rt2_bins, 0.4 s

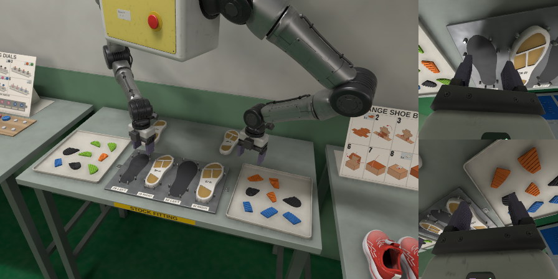R 183 -261 109, 0 1 -100, -1 -100 -1, 73. L 10 130 75, 0 0 -100, 2 -100 0, 58. Base. Camera -655 -601 767, 70 44 -55, 56 -83 5

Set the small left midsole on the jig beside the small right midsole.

0 130 107 119 128 128 99 57 165 203 129 127 128 67 97 128 128 128
